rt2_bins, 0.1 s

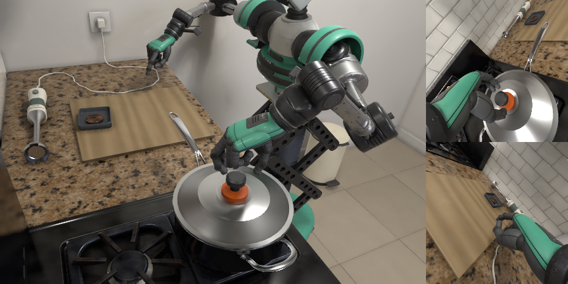R 458 -230 1001, 19 9 -98, 89 40 21, 0, tips 33 78 95, 29 109 122, 5 40 64, -10 37 59, -22 37 54. L 510 498 1106, 0 0 -100, -88 48 -1, 50, tips 15 -15 124, 24 -79 125, 6 -79 125, -10 -40 66, -21 -39 60. Base. Camera 800 932 1521, -38 -73 -57, -91 42 7

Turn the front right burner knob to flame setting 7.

0 128 128 128 128 128 128 255 128 128 128 128 128 128 128 128 128 128 128 128 128 128 128 117 126 132 132 122 123 157 128 127 128 128 133 128 128 133 128 128 128 128 128 128 128 128 128 128
